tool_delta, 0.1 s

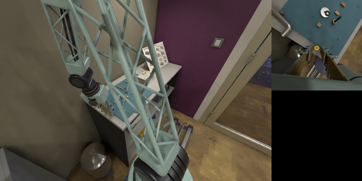R -195 583 480, 18 97 19, 97 -14 -19, 36. Head -53 39. Camera 618, 0 63 77, 100 0 0

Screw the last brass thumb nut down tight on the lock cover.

R499500509500500501500 E500499
